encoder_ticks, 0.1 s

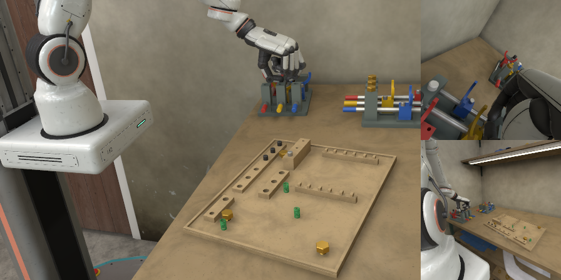R joints -55 27 111 -83 39 102, 508 441 85, 10 1 -99, 99 5 10, 0, tips 24 53 155, 26 78 158, 9 63 93, -14 60 83, -30 58 75. Torso joints 546. Base. Camera 798 -848 541, -36 83 -42, 93 34 -13
1426,2360,3309,1107,2496,3211,0,24,53,155,26,78,158,9,63,93,-14,60,83,-30,58,75,546,0,0,2048

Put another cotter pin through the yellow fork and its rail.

1424,2366,3308,1101,2496,3220,0,25,56,153,26,75,156,9,64,93,-14,60,83,-30,58,75,546,0,0,2048
